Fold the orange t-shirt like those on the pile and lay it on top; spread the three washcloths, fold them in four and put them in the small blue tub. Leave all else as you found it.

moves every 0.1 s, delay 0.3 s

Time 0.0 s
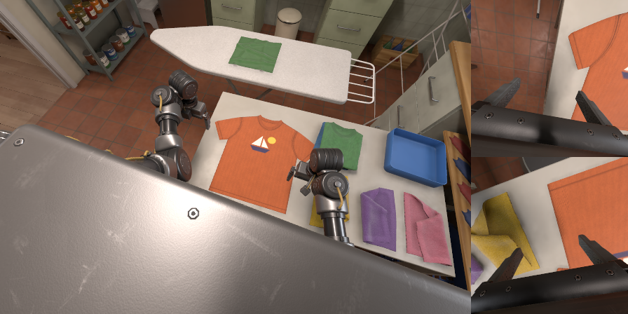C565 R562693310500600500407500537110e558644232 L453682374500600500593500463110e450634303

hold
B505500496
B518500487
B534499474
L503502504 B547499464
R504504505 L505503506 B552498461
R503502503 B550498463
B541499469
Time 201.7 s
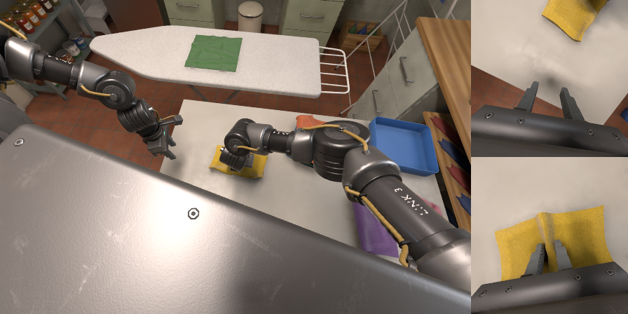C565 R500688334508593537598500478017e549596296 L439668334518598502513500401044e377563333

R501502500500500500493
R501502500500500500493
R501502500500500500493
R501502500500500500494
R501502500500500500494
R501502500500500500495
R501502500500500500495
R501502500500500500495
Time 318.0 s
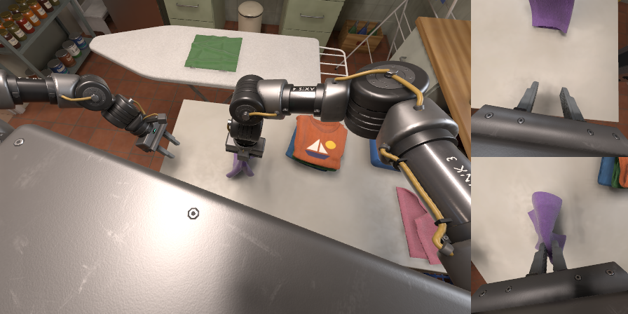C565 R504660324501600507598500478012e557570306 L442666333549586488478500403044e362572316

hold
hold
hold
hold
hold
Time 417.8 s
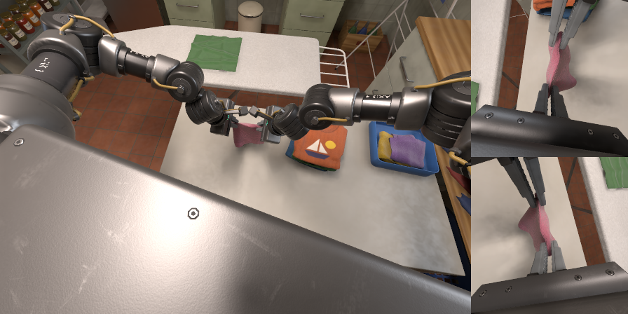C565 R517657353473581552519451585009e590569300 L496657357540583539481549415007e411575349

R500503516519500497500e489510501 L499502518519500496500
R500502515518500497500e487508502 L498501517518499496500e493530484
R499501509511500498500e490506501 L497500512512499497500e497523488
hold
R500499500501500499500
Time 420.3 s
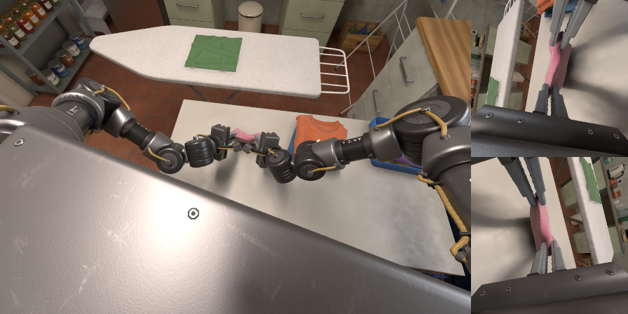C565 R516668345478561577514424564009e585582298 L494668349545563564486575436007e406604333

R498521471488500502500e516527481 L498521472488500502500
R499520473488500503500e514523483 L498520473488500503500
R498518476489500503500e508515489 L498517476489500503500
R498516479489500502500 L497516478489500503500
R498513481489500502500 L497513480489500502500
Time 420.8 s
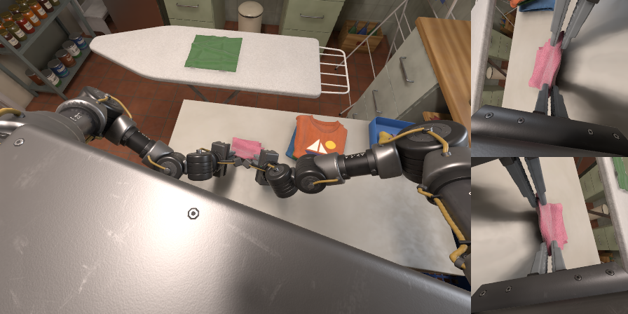C565 R515678329476572565517437576009e590591292 L493678334542574552483563424007e407608330

R499511484490500502500 L497511483490500502500
R499506490 L498507490
R500503496 L499503496497500501500
hold
hold
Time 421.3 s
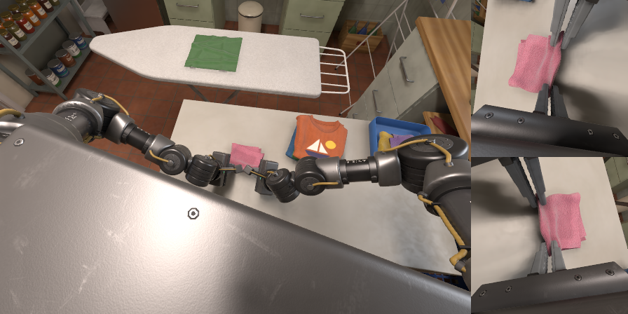C565 R514685320473581551519452586009e593597288 L492685324539584538481548414007e405608329

hold
R500499499499500500510 L500500499500501500504
R500499498499500500513 L500500498500500500515
R500499497 L499499497e501498502
R499498495500500500505 L499498495500500500508
R498498490 L498498490
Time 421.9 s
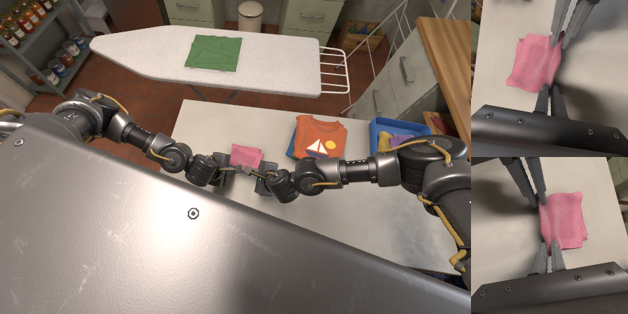C565 R514685319472582551519453586009e593597288 L492685323539584537481547414007e405608329

R496498484500500500504 L497499484500500500503
R496498482 L496498482
R496497483500500500505 L496497483499500500503
R498492491497501500500 L493492492496501499500
R499485498494501500505 L489485500494501498500
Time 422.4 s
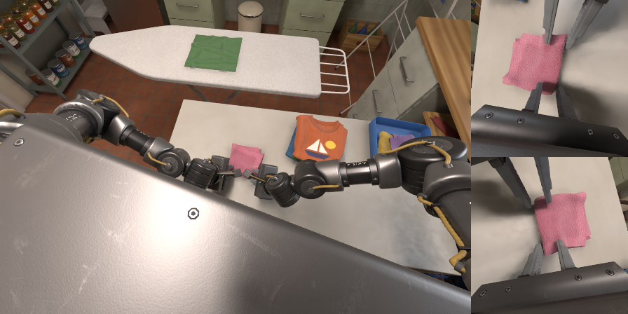C565 R513684315472582550519453586029e593598287 L491684319539584537481547414028e405609329

R500477504492500500500 L480477507492501498500
R500473505491500500506 L474473508491502498505
R501475506491501500500 L470474509491502499500
R501481506492501500504 L470478509491502499500
R500490507492501500500 L473486509490501498500
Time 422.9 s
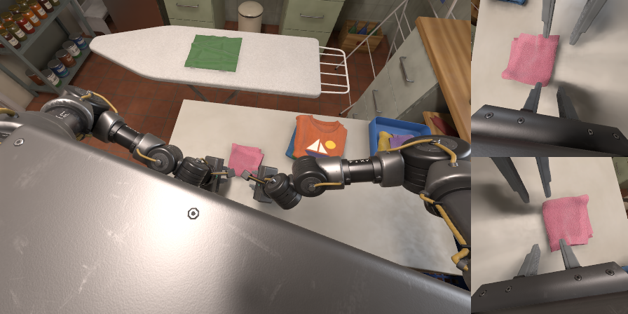C565 R512678311472585545520459589039e593596288 L486678316541586530481541411031e398603330

R499496509491500501504 L476491510490501498500
R498500511491500501500 L478494512490501497500e478472495
R497500514491500501505 L479495514490501497503
R495500516491500501500 L480496515490501497500
R494500518491500501504 L480496516491501498500
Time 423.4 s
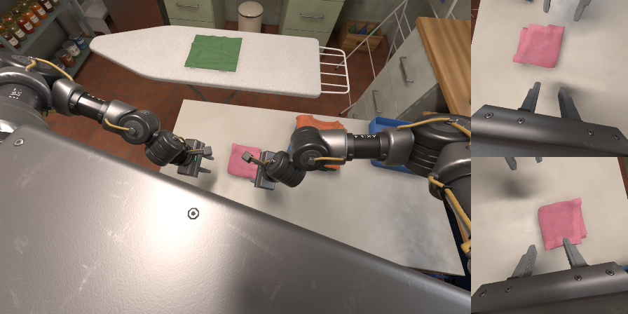C565 R512670315472591532521474594053e592587294 L472669321545588515479526406036e383584332

R493500521492500501500 L480497517491501497500
R493500523492500500505 L480498518490501497500
R493501525491500500500 L481498519490501497500
R493501524492500501500 L483498519491500498500
R495500515495500501500 L489500511494500499500
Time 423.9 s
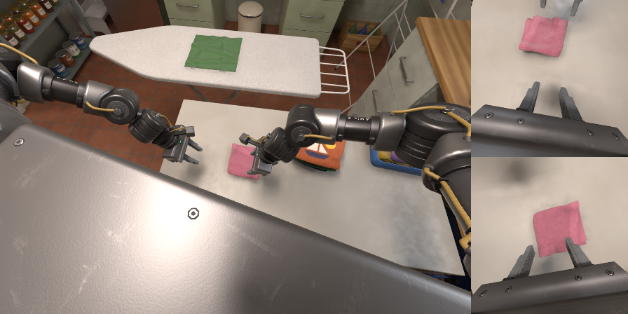C565 R509670323470594517521489597062e586583297 L462667329549587499479511403039e374573328

L496500504
hold
R501500499
hold
R499508500
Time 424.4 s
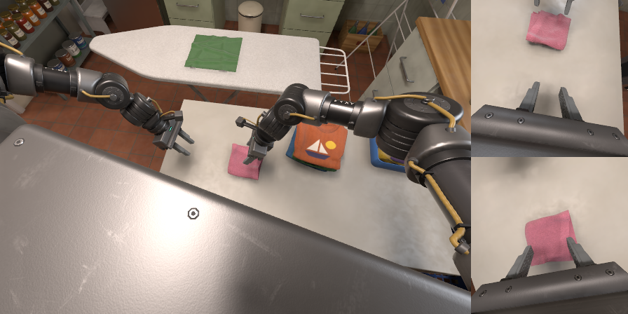C565 R507671332470595506521500598067e578581300 L455666335552585488478499402039e372570327

R496520499 L500500500
R493529498
R493532498
R495525498
R497513498
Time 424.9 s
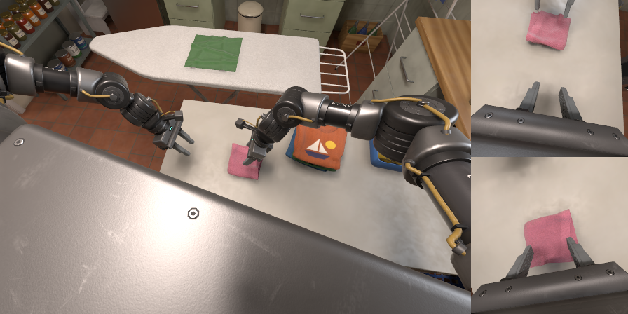C565 R506674332470595506521500598067e576584300 L455666336552585488478499402039e372570327

hold
hold
hold
hold
R501503500
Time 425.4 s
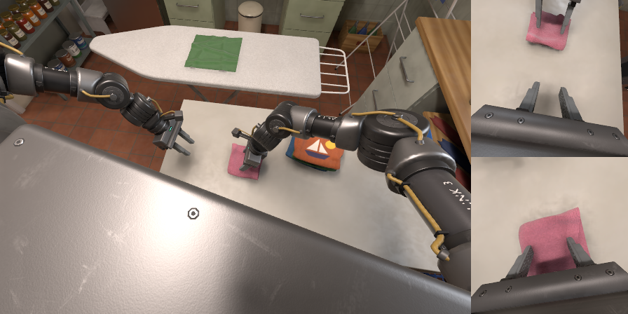C565 R504684332470595507521500598067e571590298 L455666336552585488478500402039e371570327

R501506500
R500509500
R500508500
R500505500
R500503500
hold
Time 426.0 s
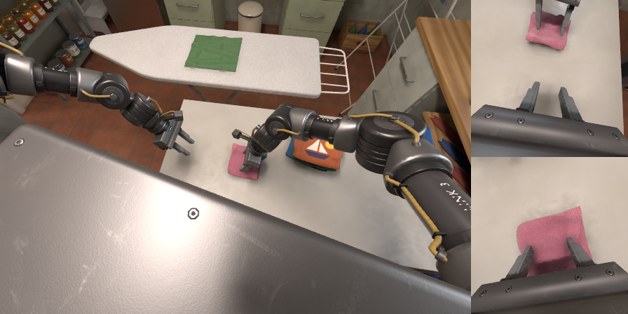C565 R504687332470595507521500598067e571591298 L455666336552585488478500402039e371570327

hold
R500503500500500500495
hold
hold
hold
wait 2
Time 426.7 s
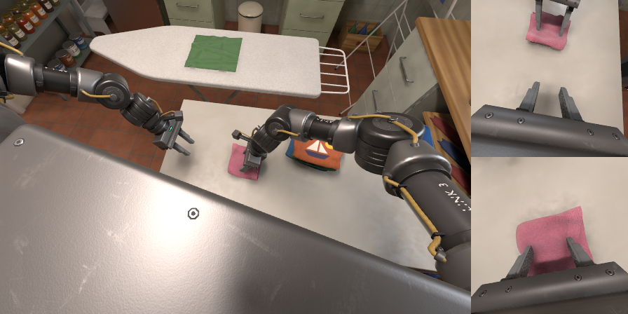C565 R504687332469595507521500598062e570592298 L455666336552585488478500402039e371570327

R501502499499500500494
hold
R500503500
hold
R501502499500500500493
hold
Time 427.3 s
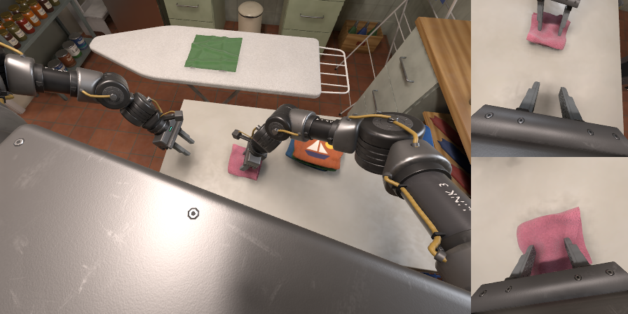C565 R504687332469595507521500598057e571591298 L455666336552585488478500402039e372570327

R501503500
hold
R500503500500500499494
hold
hold
hold
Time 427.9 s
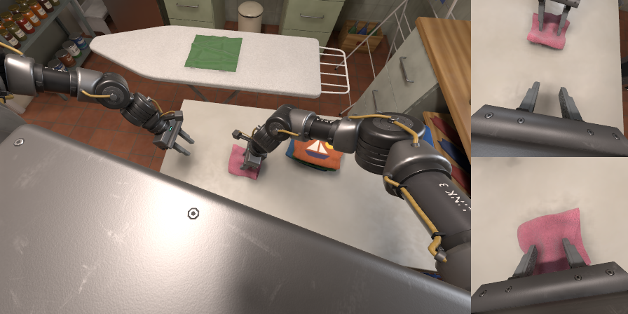C565 R504687332469595507521500598050e571592298 L455666336552585488478500402039e372570327

R501502499500500500493
hold
hold
R500503500499500500500
R500503500499500500493
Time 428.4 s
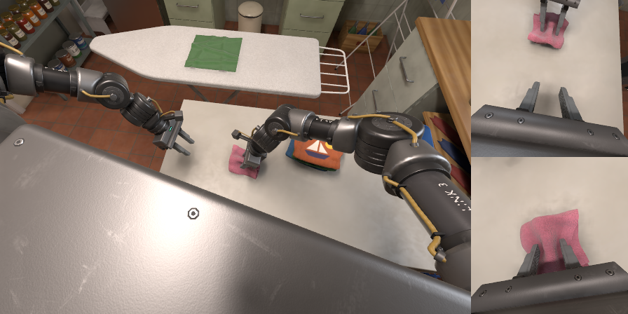C565 R504687332470595507521499598039e570591298 L455666336552585488478500402039e372570327

hold
R501503499
hold
R501503499500500500492
hold
hold
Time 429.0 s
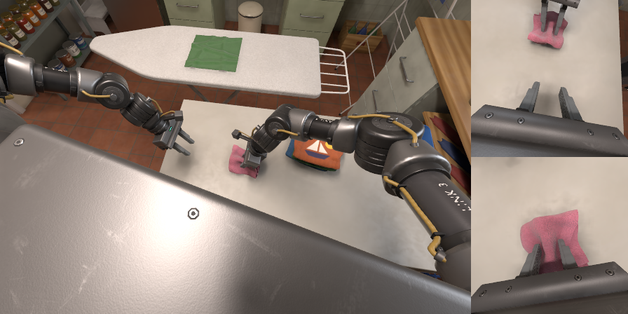C565 R504687332470595507522500598034e570591298 L455666336552585488478500402039e372570327

hold
R501503499499500500492
hold
hold
R501503500500500499500
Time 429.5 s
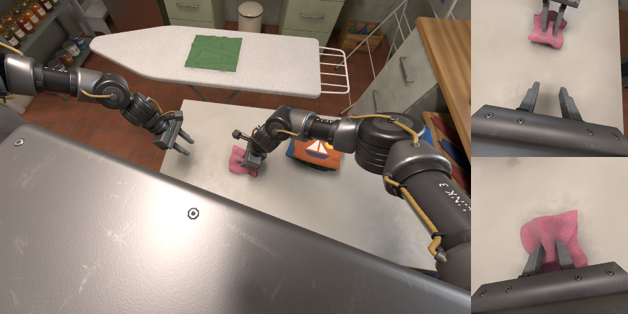C565 R504687332469595507522500598024e571592298 L455666336552585488478500402039e372570327

R501503500500500499490
hold
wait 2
R501504499500500500491
R501504499500500500491
R501504500500500500492
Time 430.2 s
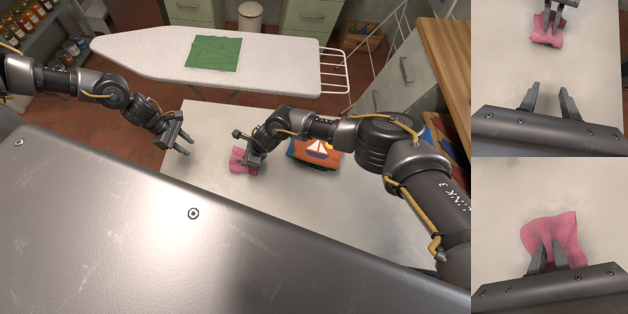C565 R504687332470595507522500598018e570591298 L455666336552585488478500402039e372570327

R501504500500500499492
R501504500500500499493
hold
hold
hold
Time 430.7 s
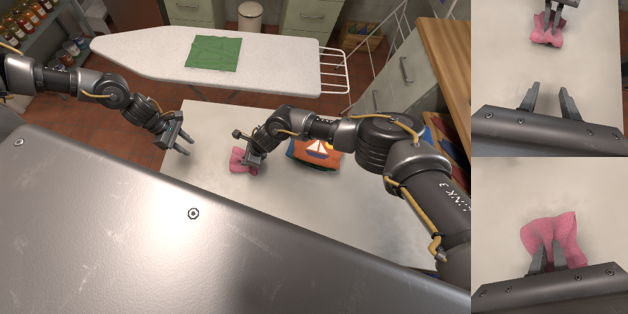C565 R504687332469595507522500598015e570591298 L455666336552585488478500402039e372570327

hold
R501498499
R502492499
R502488500
R501486500
R501485499
R501485500
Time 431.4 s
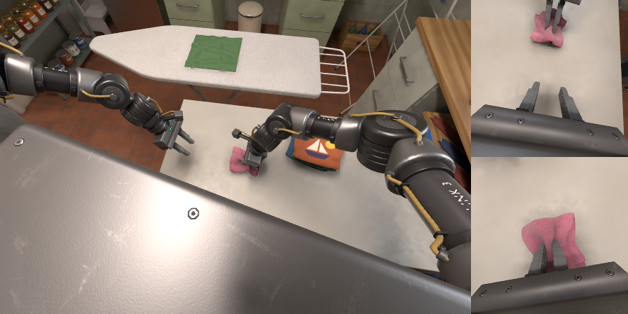C565 R504685331470595507522500598014e571590298 L455666336552585488478500402039e372570327

R501485500
R500487500
R500491500
hold
hold
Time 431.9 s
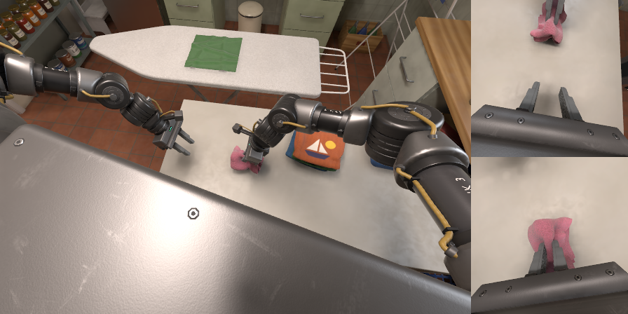C565 R504677331470595507522500598014e574586299 L455666336552585488478500402039e371570327

hold
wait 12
R503491500500502500500
R507482500500504500500
R509477500500505500500
R509477500500505500500
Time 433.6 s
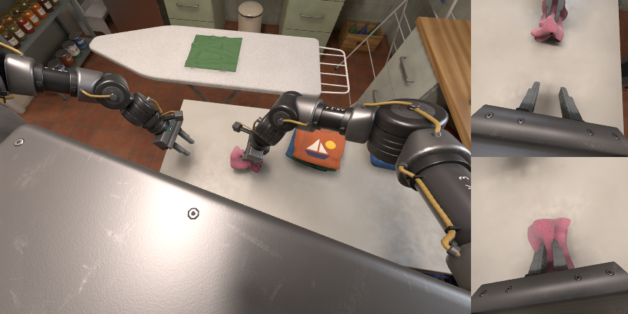C565 R504676331470595507522500598014e575585300 L455666336552585488478500402039e371570327

R508477500500505500500
R508477500500505500500
R508478500499504500500
R508479500499504500500
R505486500500503500500
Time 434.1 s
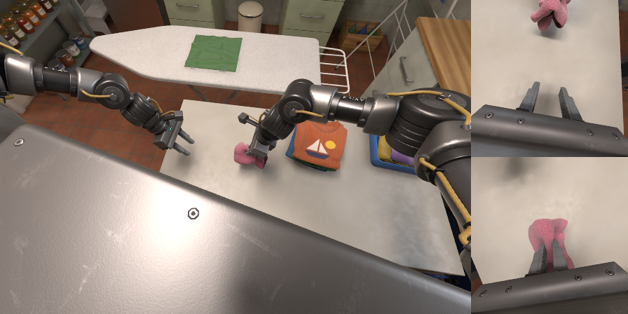C565 R509664332471595510530499595013e581579300 L455666336552585488478500402039e371570327

hold
R501500500
hold
hold
hold
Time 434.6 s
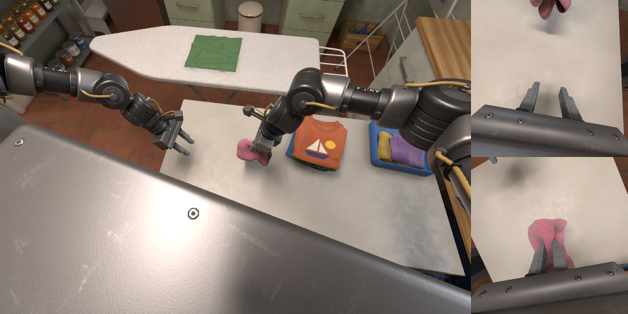C565 R511657331471595511535500594013e585574301 L455666336552585488478500402039e371570327

hold
hold
hold
hold
hold
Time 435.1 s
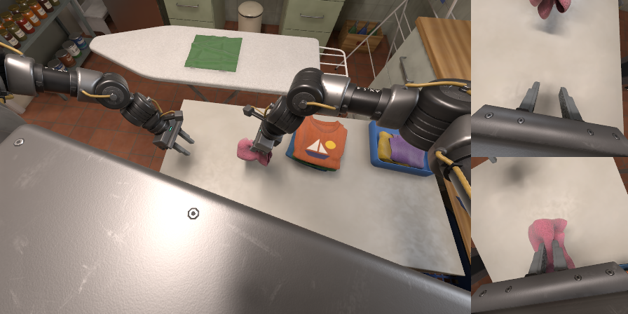C565 R511657332471595511535500594013e585574301 L455666336552585488478500402039e371570327

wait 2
R512491500500506500500
R525482500500512500500
R534478500500515500500
R535480500500515500500
R536482501500515500500
R536485502499515500500
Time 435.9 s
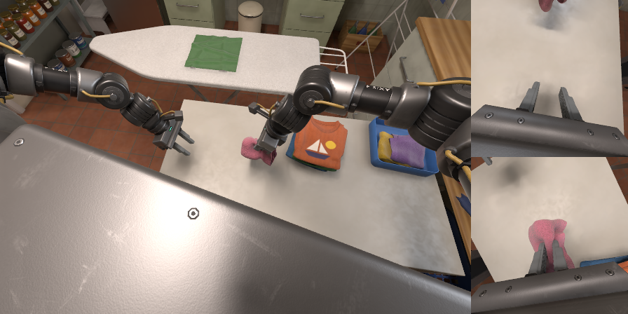C565 R516654331472595513542500591013e590572299 L455666336552585488478500402039e372570327

R538489502499514500500 L500500500
R540491503500514500500
R543494504501514500500
R545497504501514501500
R548498506501514501500
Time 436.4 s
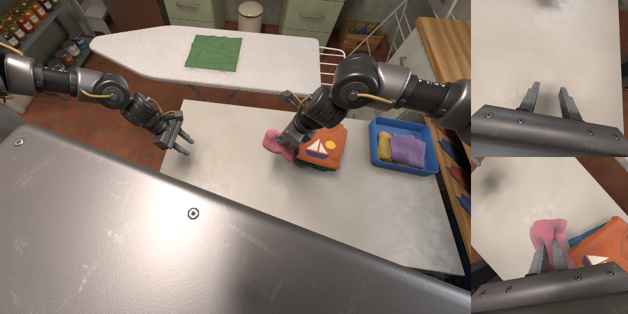C565 R535645332476595520564500577013e605567293 L455666336552585488478500402039e372570327

R550499507501514500500
R552498509501514500500
R554498510501514500500
R556499510502514501500
R558499510502515500500
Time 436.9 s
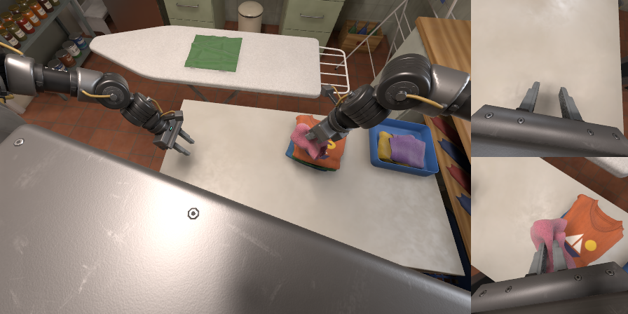C565 R558643335481595527581500558013e620565282 L455666336552585488478500402039e371570327

R557499510502514500500
R557499511502514500500
R555500511501514501500
R554499510501514501500e510495487
R553499510501514500500
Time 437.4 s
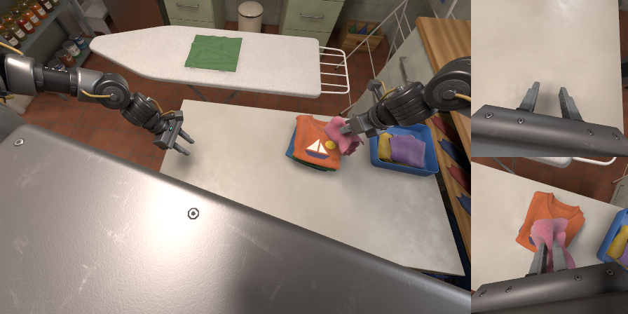C565 R587642340488594533593499536013e632564270 L455666336552585488478500402039e371570327

R551500509502514500500
R548501508502512500500
R547502507502509499500
R546503507502507499500
R545505507502507500490
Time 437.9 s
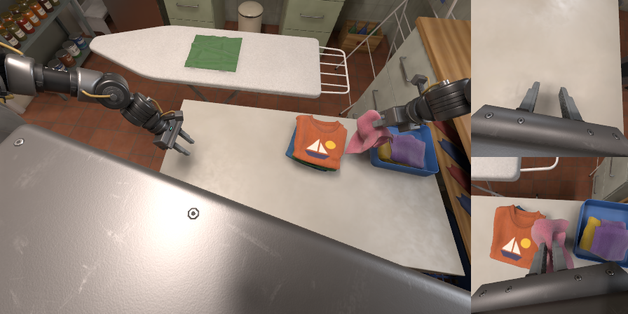C565 R615642345495593537599501512012e637563263 L455666336552585488478500402039e371570327

R543507506502508500500
R543508507502508499500
R543509506502508499495
R541510506502508500495
R541512506501508500495
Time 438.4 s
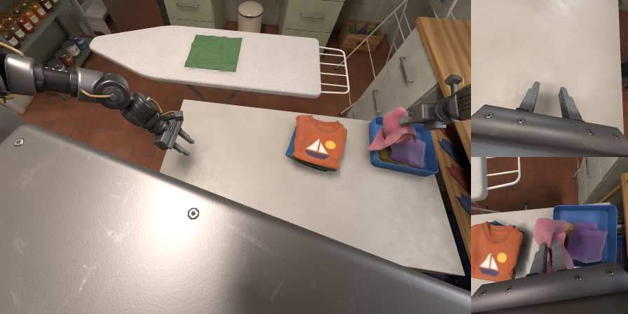C565 R639645348500592540600501498011e638564261 L455666336552585488478500402039e371570327

R539513506501507499500
R536512506501507499500
R530512504501507499500
R524508504501506499500e468513530
R514503502501503499500e478509519
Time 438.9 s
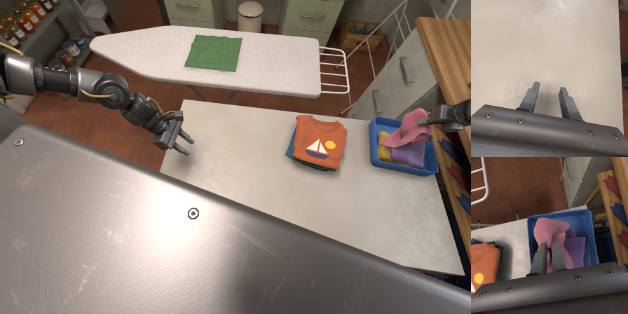C565 R660650351506591542599501485011e632568269 L455666336552585488478500402039e371570327

Re490504507
hold
hold
hold
hold
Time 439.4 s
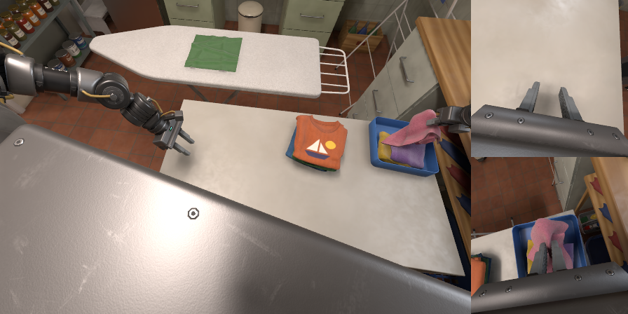C565 R671654352509590543598500479011e621573279 L455666336552585488478500402039e372570327

hold
hold
hold
R500485500e518485487
R499470500e529472479
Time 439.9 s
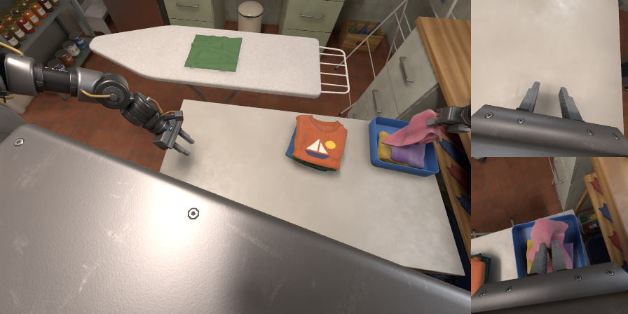C565 R670654352509590543598500479011e621573280 L455666336552585488478500402039e372570327

R499463498
R499469497
R502475497
R506479497
R510483495
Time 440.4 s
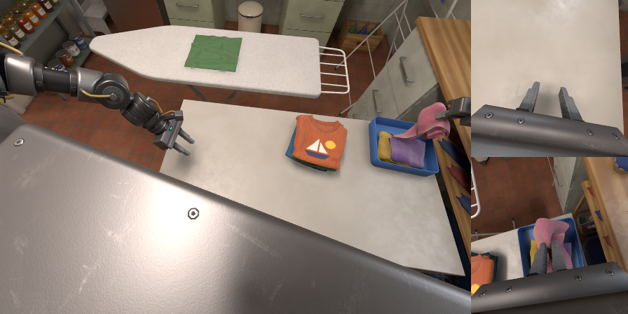C565 R670643352509590543598500479011e629564273 L455666336552585488478500402039e371570327

R514486492
R511492494
R504497498
R500500501500501500500
R500500501
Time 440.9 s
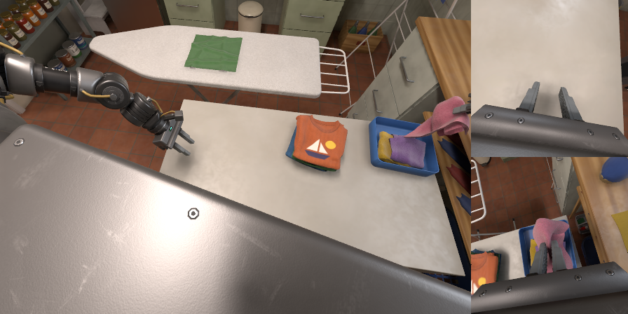C565 R675633350509590543598500479011e632558270 L455666336552585488478500402039e371570327

hold
hold
hold
hold
hold
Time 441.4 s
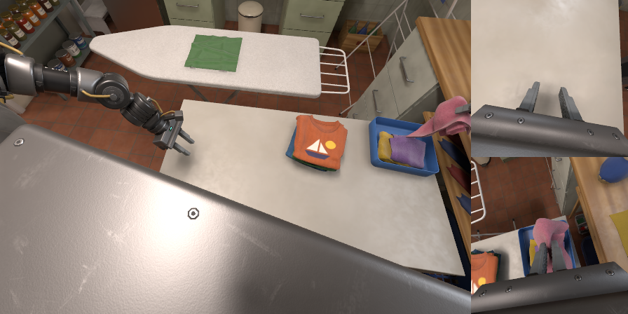C565 R675633350509590543598500478011e632557271 L455666336552585488478500402039e372570327

hold
hold
hold
hold
hold
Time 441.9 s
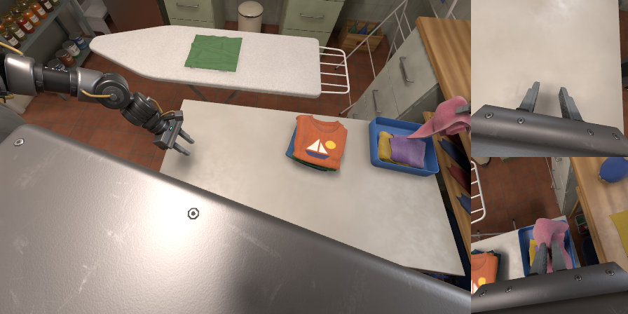C565 R675633350509590543598500478011e632557271 L455666336552585488478500402039e371570327

hold
hold
R504500490
R508500481
R512500475
R511501475
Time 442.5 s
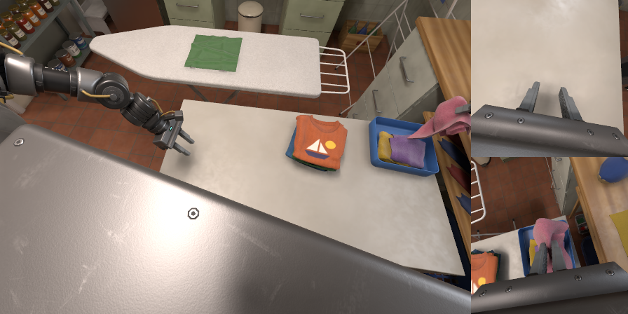C565 R675633350509590543598500478011e632557271 L455666336552585488478500402039e371570327

R510501476
R509501477
R510501477
R511501476
R511501476
